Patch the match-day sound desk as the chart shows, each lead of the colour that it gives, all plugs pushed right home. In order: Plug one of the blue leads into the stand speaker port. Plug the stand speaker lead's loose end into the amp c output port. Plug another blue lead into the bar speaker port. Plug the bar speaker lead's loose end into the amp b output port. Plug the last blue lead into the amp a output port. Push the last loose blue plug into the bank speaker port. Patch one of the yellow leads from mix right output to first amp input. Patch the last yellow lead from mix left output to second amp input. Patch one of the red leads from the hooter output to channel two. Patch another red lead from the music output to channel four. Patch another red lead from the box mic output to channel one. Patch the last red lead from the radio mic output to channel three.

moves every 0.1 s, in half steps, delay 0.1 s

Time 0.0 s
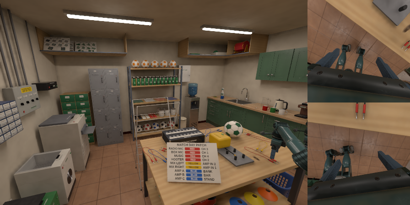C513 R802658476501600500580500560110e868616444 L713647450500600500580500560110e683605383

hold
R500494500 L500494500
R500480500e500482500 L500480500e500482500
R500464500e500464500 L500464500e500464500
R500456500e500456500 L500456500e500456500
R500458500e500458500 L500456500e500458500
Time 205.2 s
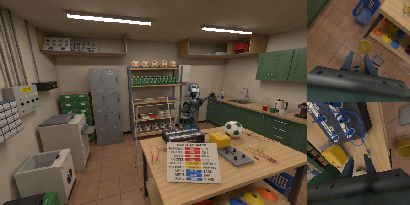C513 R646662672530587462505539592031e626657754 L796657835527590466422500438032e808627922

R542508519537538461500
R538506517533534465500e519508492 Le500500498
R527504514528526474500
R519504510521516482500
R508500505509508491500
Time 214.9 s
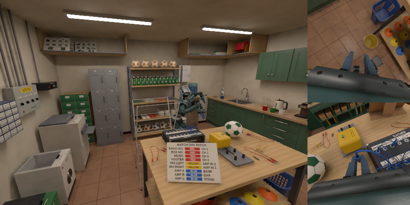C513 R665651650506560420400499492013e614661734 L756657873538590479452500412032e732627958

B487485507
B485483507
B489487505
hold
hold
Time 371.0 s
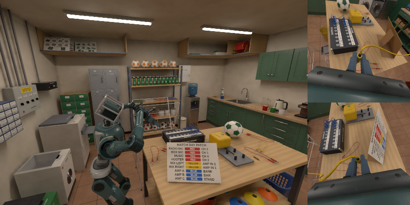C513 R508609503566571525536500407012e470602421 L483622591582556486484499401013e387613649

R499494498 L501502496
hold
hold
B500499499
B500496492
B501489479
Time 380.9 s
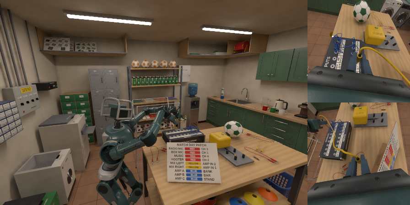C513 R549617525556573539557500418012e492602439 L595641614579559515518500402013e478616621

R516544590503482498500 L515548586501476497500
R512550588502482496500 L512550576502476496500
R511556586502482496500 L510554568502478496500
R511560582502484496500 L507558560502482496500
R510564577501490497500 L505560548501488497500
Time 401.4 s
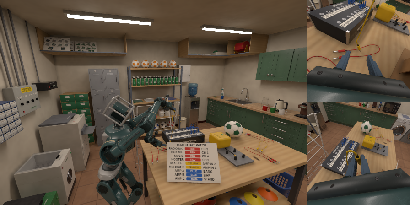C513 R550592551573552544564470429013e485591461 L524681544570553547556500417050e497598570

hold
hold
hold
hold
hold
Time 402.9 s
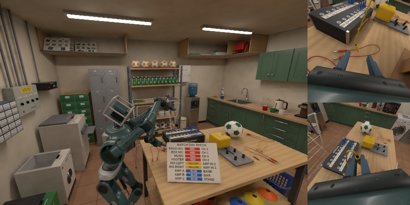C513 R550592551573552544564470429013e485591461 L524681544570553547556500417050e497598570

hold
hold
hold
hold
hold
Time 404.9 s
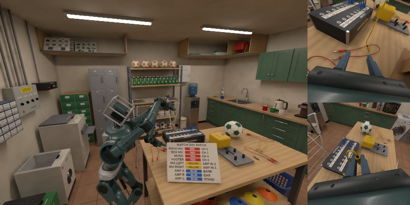C513 R550592551573552544564470429013e485591461 L524681544570553547556500417050e497598570

hold
hold
hold
hold
hold
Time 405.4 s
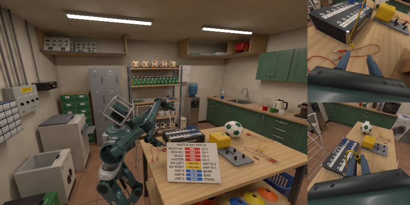C513 R550592551573552544564470429013e485591461 L524681544570553547556500417050e497598570

hold
hold
hold
hold
hold
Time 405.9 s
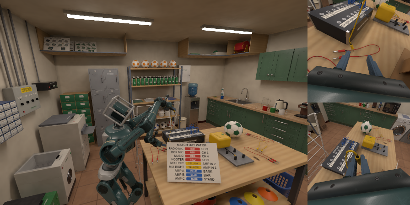C513 R550592551573552544564470429013e485591461 L524681544570553547556500417050e497598570

hold
hold
hold
hold
hold
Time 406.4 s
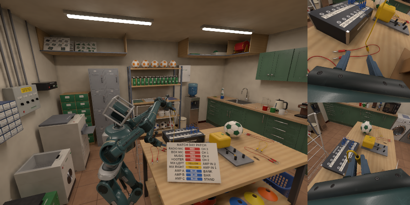C513 R550592551573552544564470429013e485591461 L524681544570553547556500417050e497598570

hold
hold
hold
hold
hold
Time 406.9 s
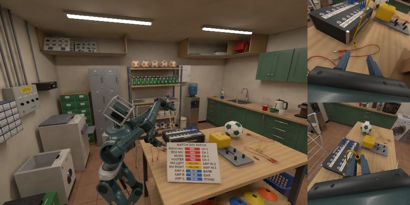C513 R550592551573552544564470429013e485591461 L524681544570553547556500417050e497598570

hold
hold
hold
hold
hold
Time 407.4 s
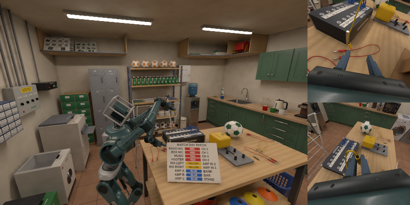C513 R550592551573552544564470429013e485591461 L524681544570553547556500417050e497598570

hold
hold
hold
hold
hold
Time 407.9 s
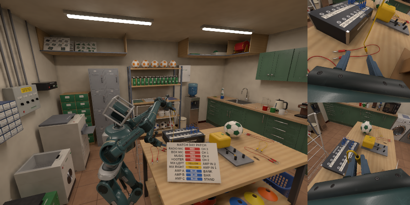C513 R550592551573552544564470429013e485591461 L524681544570553547556500417050e497598570

hold
hold
hold
hold
hold
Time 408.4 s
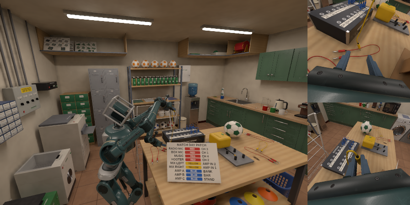C513 R550592551573552544564470429013e485591461 L524681544570553547556500417050e497598570

hold
hold
hold
hold
hold
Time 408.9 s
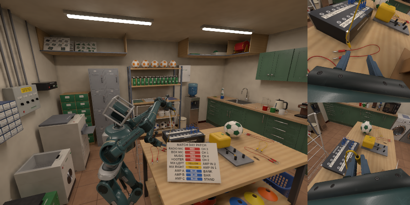C513 R550592551573552544564470429013e485591461 L524681544570553547556500417050e497598570

hold
hold
hold
hold
hold
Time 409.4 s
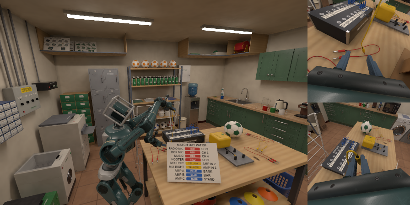C513 R550592551573552544564470429013e485591461 L524681544570553547556500417050e497598570

hold
hold
hold
hold
hold
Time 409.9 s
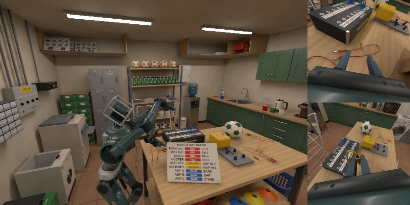C513 R550592551573552544564470429013e485591461 L524681544570553547556500417050e497598570

hold
hold
hold
hold
hold
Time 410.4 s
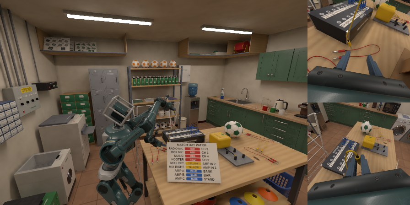C513 R550592551573552544564470429013e485591461 L524681544570553547556500417050e497598570

hold
hold
hold
R500506500
R500512500
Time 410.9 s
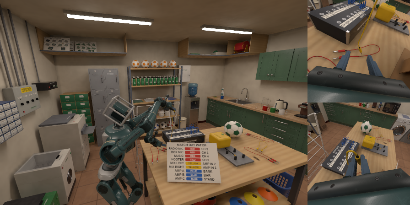C513 R550592551573552544564470429013e485591461 L524681544570553547556500417050e497598570

R500516500
R500516500
R500510500
hold
hold
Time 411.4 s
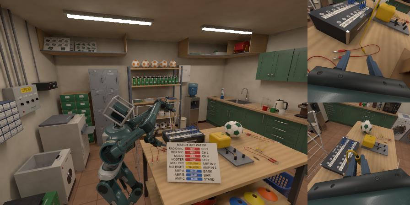C513 R550596551573552544564470429013e486592460 L524681544570553547556500417050e497598570

hold
hold
hold
hold
hold
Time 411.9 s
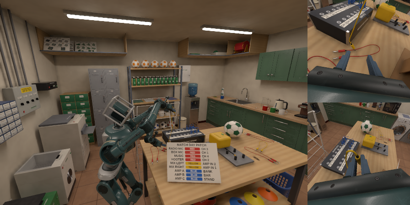C513 R550596551573552544564470429013e486592460 L524681544570553547556500417050e497598570

hold
hold
hold
hold
hold
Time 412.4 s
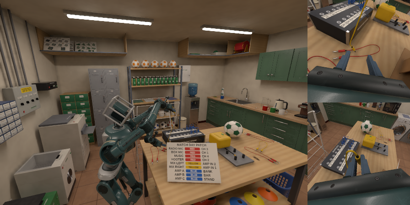C513 R550596551573552544564470429013e486592460 L524681544570553547556500417050e497598570

hold
hold
hold
hold
hold
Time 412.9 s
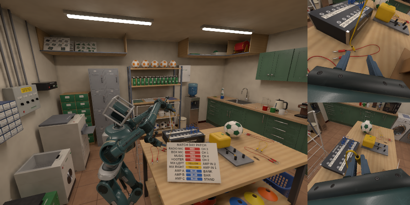C513 R550596551573552544564470429013e486592460 L524681544570553547556500417050e497598570

hold
L502502500
L508514508498490492500
L517528515495478484500
L525540523493470478500
L529548526491464474500
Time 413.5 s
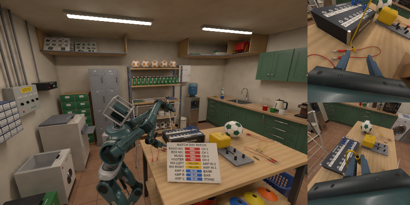C513 R550596551573552544564470429013e486592460 L527685546569549554564493424050e501605567

L530550528491462474500
L530550530491464474500
L528544533493472480500
L524536535495484490500
L522530537498494496500
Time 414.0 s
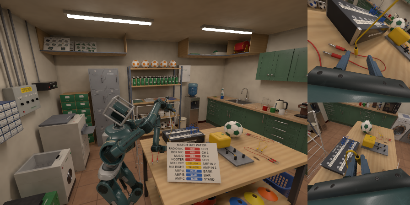C513 R551596551573552544564470429013e486592460 L535698555559540571581472448050e506619565

L522524535
L517518527500500500500
L511512517
L504506508
L500502502500500500460
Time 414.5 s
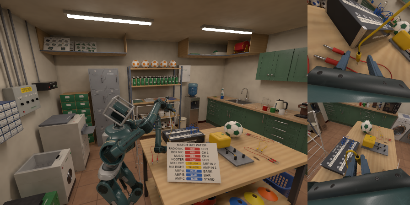C513 R550596551573552544564470429013e486592460 L539703562558540571582471450050e506621568

L500500500500500500460
L500500500500500500460
L500500500500500500461
hold
hold
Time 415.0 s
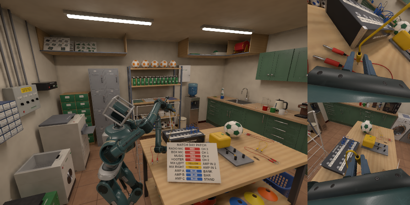C513 R550596551573552544564470429013e486592460 L539703562558540571582471450017e506621568

hold
hold
hold
hold
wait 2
R502492492 L500484500500502502500
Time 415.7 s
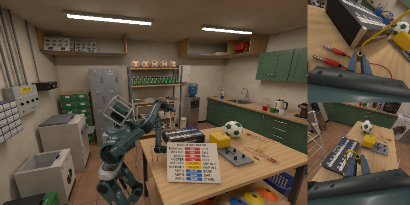C513 R550596551573552544564470429013e486592460 L540703562558539571581471450013e506621568

R501484486502500502500 L500462500500504504500
R499476476504498504500 L502432502502508506500
R500472468506498504500 L504410506502510506500
R500474464506498504500 L509400514502512506500
R500480466506498506500 L513402523504512508500e456436568
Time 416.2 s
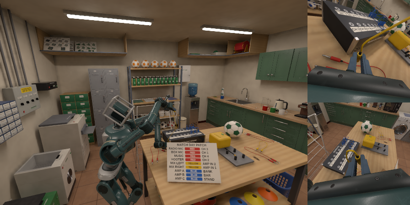C513 R551590545571552546565474429013e486591454 L540686563561541568579475444013e499605576

R503488472506496506500 L522408535504512508500e453462593
R503498478506496506500 L530416546504512508500e449478601
R503508482506498506500 L539426556504514506500e447498605
R503516486504498506500 L543436564504514506500e450522607
R502524494504498506500 L548448574504512506500e451542603
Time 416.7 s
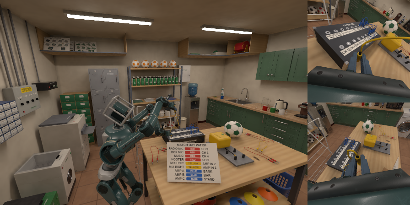C513 R551589538567553551568482429013e488593447 L548663575566543561573483434013e486601604

R504530500506498504500 L552460581504512506500e455554591
R504538506504498504500 L554472583504512506500e458556574
R505542510504498506500 L556476583504512506500e461542556
R503546514504498506500 L556484583504512504500e468526538
R503548518506498504500 L558490583504512504500e476532531
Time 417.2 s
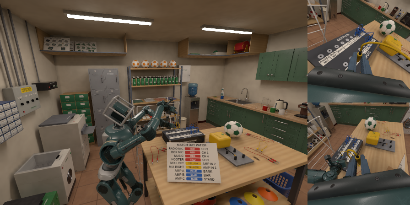C513 R552599539564554555570489430013e491598444 L563654597570545555566489425013e474613623

R503552522504498504500 L560498583504512504500e483534525
R503556526504498506500 L560504583504510504500
R504562532504498506500 L560508581504510504500
R506566534504498504500 L562514579504512504500
R506572540504498504500 L562520577504514504500
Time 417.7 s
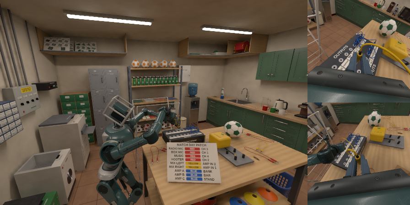C513 R553615546560554559572495431013e495606446 L580654621573546550558495419013e473620626

R504578546504498504500 L560528573504514504500e522526493
R505582550504498504500 L558536567502510504500
R507586552504498504500 L551544559502508504500
R507586552502500502500 L540550544
R505582552 L530552528
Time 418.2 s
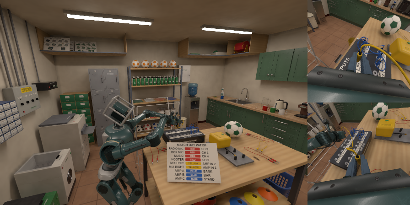C513 R554637559557554562573500432013e499617455 L595663640576548544551500414013e480626622

R504562542 L519544513
R503540526 L508532504
R501518512 L502516498
hold
hold
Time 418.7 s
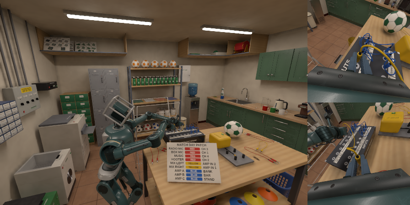C513 R555649568558554562573500432013e499622462 L598672644576548544550500414013e483630620

hold
L502508496500500498500
L504516494502500496500
L506518494502500496500
L504516496502500496500
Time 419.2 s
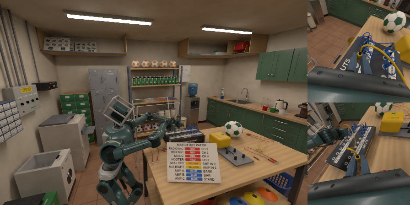C513 R555649568558554562573500432013e499622462 L599675642577546544550499414013e484631620

L502514498
L500514500
L500514500
L500512500
L500510498
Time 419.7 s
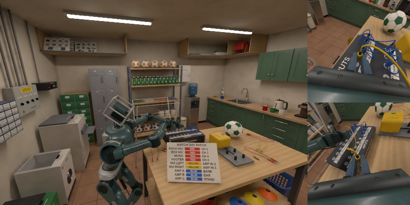C513 R555649568558554562573500432013e499622462 L599678642578544545550499414013e484633620

L500504498
hold
hold
L500506498
L500514498
L502520498
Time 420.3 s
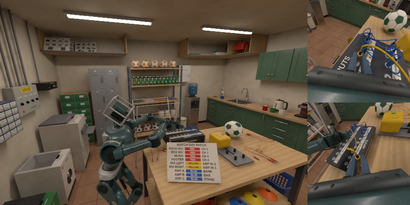C513 R555649568558554562573500432013e499622462 L599680643578544545551499414013e485634619

L502524500
L504528500
L504524500
L504530502
R504504502 L504536502
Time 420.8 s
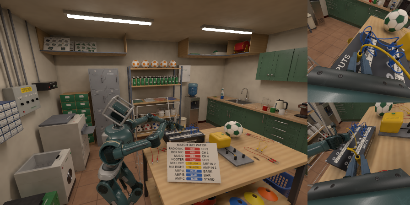C513 R554649567558553562573500432013e499622462 L599682643578543545551499414013e485636619

L504538502
L504534500
hold
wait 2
L504526500504502498500
hold
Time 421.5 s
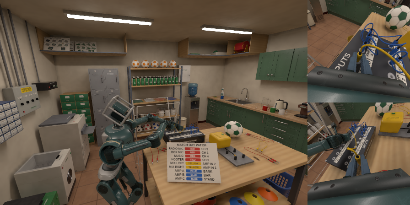C513 R554649567558553562573500432013e499622462 L600684643577547544550498414013e486636618

L504524500
hold
L504524500506500494500
hold
L504524500507500490500
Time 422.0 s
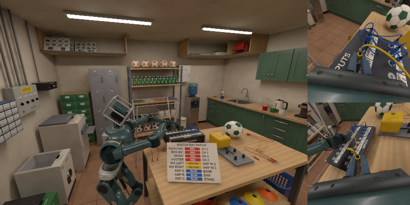C513 R554649567558553562573500432013e499622462 L600685643576548544550498414013e486636618

hold
L502528500501500488500
hold
hold
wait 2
L502530500
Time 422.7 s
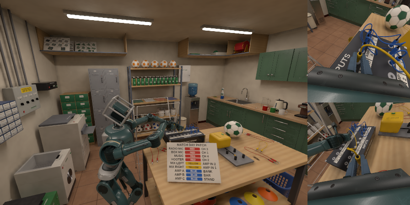C513 R554649567558553562573500432013e499622462 L600684642576546545550502414013e486635618

hold
L502530502498500492500
L504532502
L506530500504502498500
L506528500504502500500
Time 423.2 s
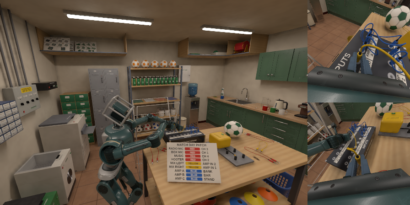C513 R554649567558553562573500432013e499622462 L600685643576548544550498414013e486636618

L506526502
L506524502504502498500
hold
hold
L502514498
L498504496502500498514
